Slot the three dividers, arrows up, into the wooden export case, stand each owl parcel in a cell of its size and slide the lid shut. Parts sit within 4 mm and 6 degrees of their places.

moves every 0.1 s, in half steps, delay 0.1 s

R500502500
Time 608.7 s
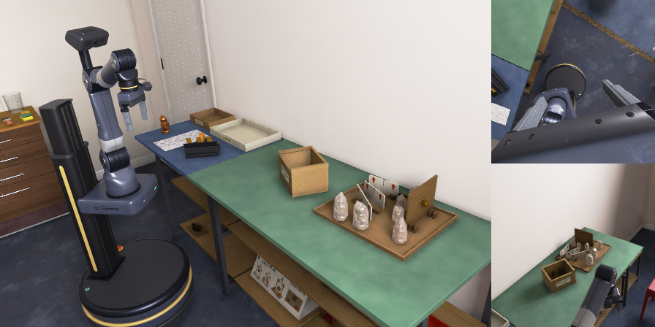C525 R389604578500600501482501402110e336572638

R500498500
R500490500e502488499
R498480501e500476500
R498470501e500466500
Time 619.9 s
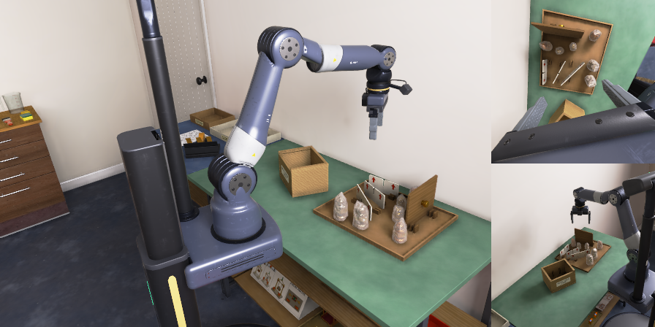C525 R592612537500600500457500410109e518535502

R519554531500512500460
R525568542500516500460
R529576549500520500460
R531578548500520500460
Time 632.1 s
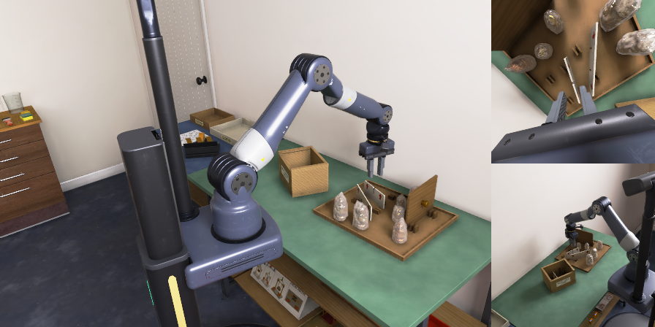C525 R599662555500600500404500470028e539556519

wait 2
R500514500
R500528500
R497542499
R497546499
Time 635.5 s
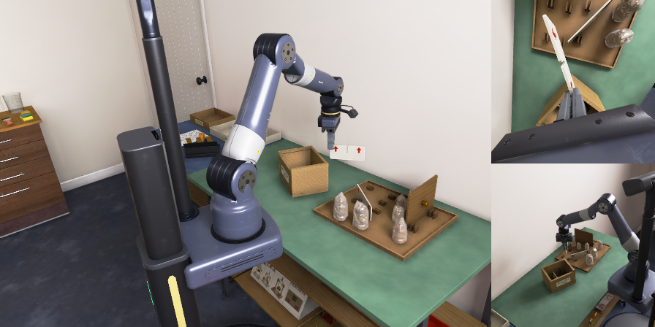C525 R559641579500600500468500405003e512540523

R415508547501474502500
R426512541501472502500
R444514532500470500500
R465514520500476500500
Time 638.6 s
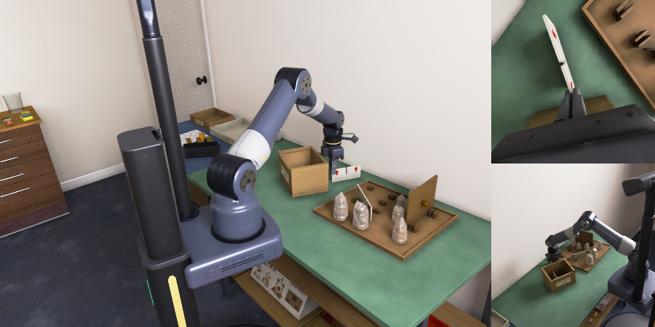C525 R570680598500600500521500402003e529570545

R499500498
hold
hold
hold
R499500498500500500513
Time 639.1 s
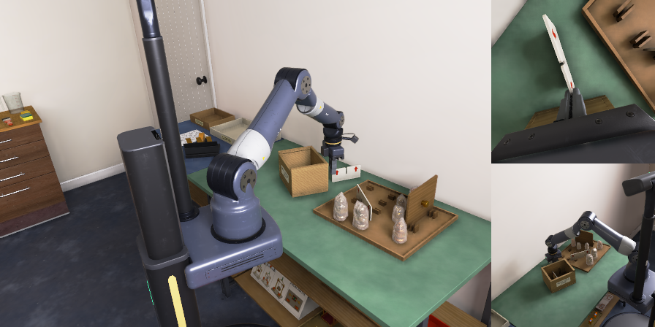C525 R570680598500600500521500402003e529570545

hold
R499502496
hold
hold
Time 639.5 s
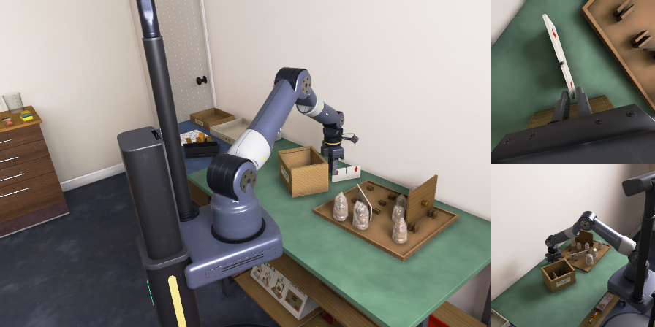C525 R570680598500600500521500402016e529570545

hold
hold
hold
R518500502
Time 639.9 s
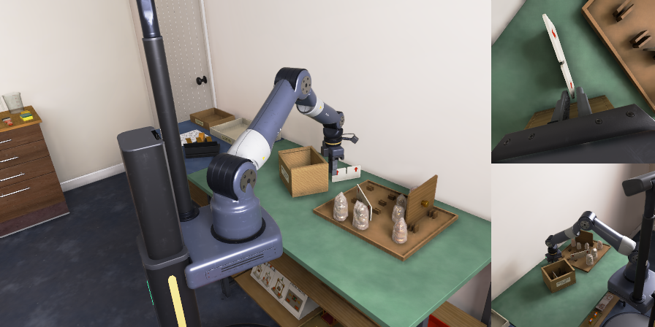C525 R570680598500600500521500402016e529570545

R536502505
R546504508
R550502507
R545502506
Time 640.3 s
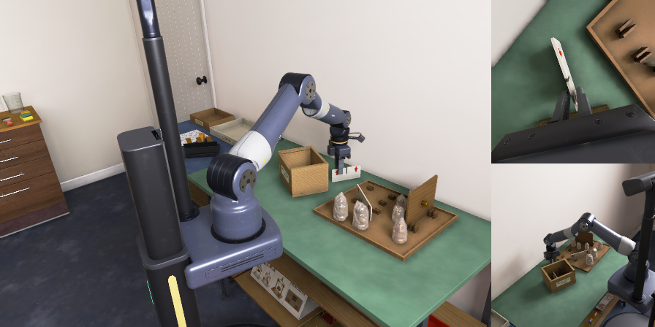C525 R579680600499600500521500402016e533577546

R536502505
R520502503
hold
R499500498
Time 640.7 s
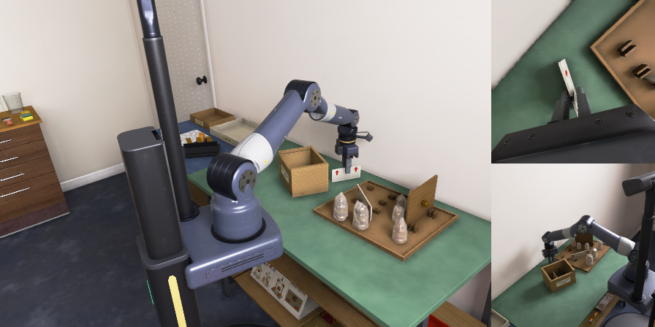C525 R584680601499600500521500402016e536581546

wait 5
R499500498500500500484
hold
hold
hold
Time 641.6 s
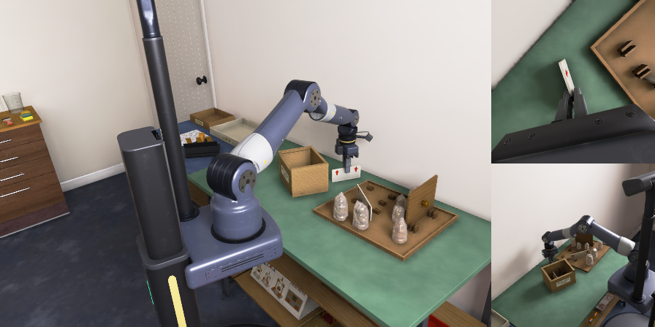C525 R584680602500600500521500402004e536581546

hold
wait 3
R499482496500502500500
R499458496500504500500
R499430498500506500500
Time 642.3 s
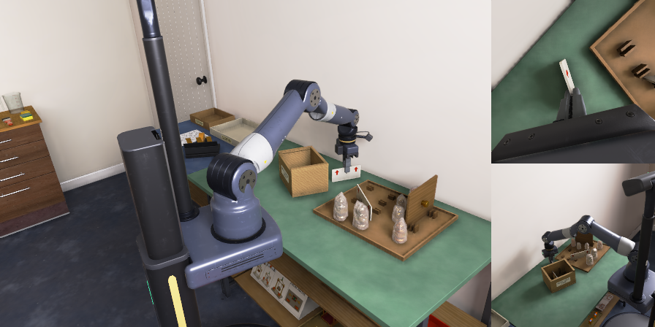C525 R584678601500600500520500402003e535578545

R497412497500508500500
R492400495500508500500
R480400493500510500500
R462412489500510500500
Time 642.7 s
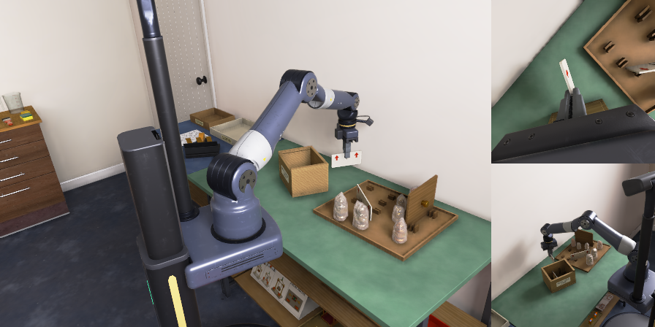C525 R583658601500600500514500401003e530567541

R444422483500512500500
R424444476500512500500
R410466472500510500500
R404486473500508500500
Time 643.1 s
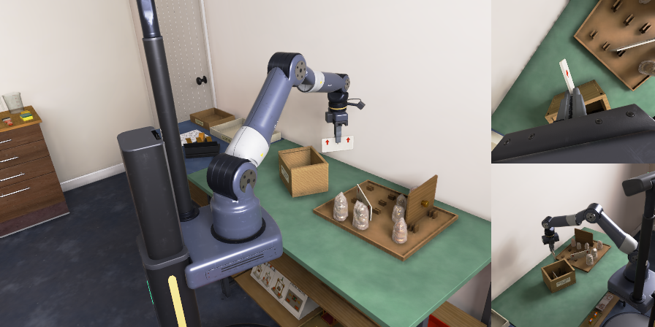C525 R569643597500600500505500400003e519551535

R402498473501506502500
R404508473501506502500
R415512475501508502500
R437516481498508501500
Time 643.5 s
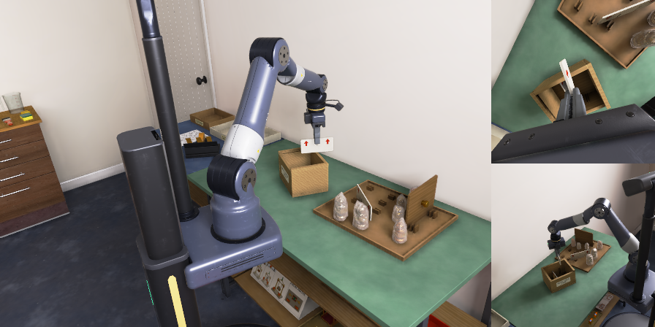C525 R548643592500600501500501400003e508542529

R463516488498506501500
R483512494
hold
hold
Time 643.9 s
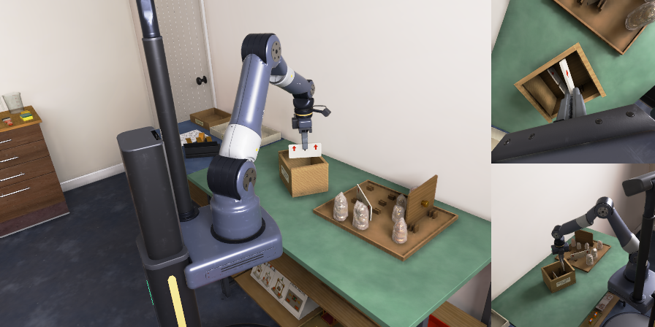C525 R541646590500600500496500400003e506541529

hold
hold
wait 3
R499518498
R499536498
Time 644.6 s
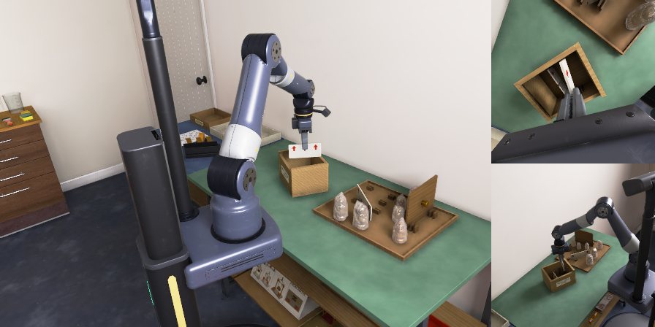C525 R541647590500600500496500400003e506541529

R499540498502496499500
R499536498502490499500
R499536496500480500500
R499534498500472500500
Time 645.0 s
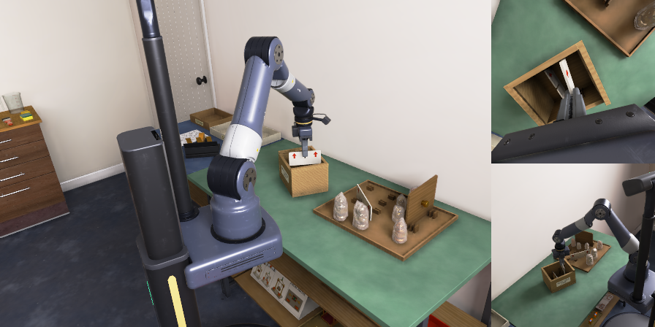C525 R541655590500600500505500400003e508544533

R499528498500474500500
R499522498500480500500
R499518498502488499500
R499518498
